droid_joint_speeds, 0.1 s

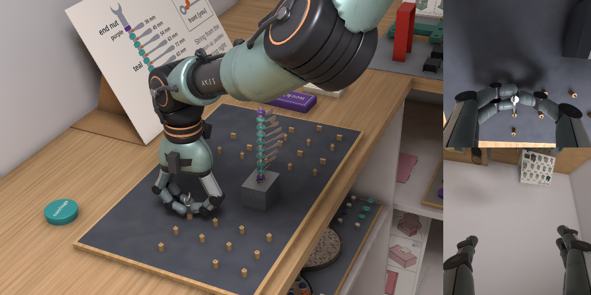R joints 103 138 133 -57 105 129, 102 -430 1647, 79 -46 -39, 52 85 5, 126, tips 0 -75 146, 12 74 147, -12 74 147. L joints -11 38 71 43 -65 27, 317 520 845, 0 0 -100, -76 -65 0, 2, tips 0 10 129, 12 -8 130, -12 -9 130. Torso joints 938. Base. Camera -568 797 1537, 80 -30 -53, -38 -92 -5

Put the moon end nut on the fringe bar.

[0.00, 0.01, 0.00, 0.00, 0.00, 0.00, 0.00, 0.000, 0.000, 0.000, 0.000, 0.000, 0.000, 0.000, 0.000, 0.000, -0.18, 0.19, 0.38, 0.13, -0.14, 0.22, 1.00, 0.000, 0.000, 0.000, 0.000, 0.000, 0.000, 0.000, 0.000, 0.000, 0.000, 0.000, 0.000, 0.00]
